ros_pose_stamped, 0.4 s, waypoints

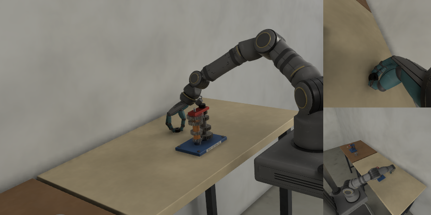R 615 22 13, 0 -1 -100, 78 63 -1, 18, tips 13 23 104, 20 53 106, 5 54 105. Base. Camera -443 1202 624, 66 -69 -31, -74 -66 -11
pose: {position: {x: 0.6148, y: 0.0224, z: 0.0127}, orientation: {x: -0.429, y: -0.903, z: 0.003, w: 0.001}}
gripper: {position: 0.0177}
thumb: {thumb_x: 0.0126, thumb_y: 0.0231, thumb_z: 0.1044}
index: {index_x: 0.0204, index_y: 0.0528, index_z: 0.1055}
middle: {middle_x: 0.0054, middle_y: 0.0539, middle_z: 0.1050}
base: {forward: 0.0000, left: 0.0000, turn_left: 0.000}

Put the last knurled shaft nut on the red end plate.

pose: {position: {x: 0.6139, y: 0.0224, z: 0.0218}, orientation: {x: -0.425, y: -0.905, z: 0.001, w: -0.001}}
gripper: {position: 0.0027}
thumb: {thumb_x: 0.0138, thumb_y: 0.0359, thumb_z: 0.1007}
index: {index_x: 0.0193, index_y: 0.0467, index_z: 0.1036}
middle: {middle_x: 0.0054, middle_y: 0.0489, middle_z: 0.1030}
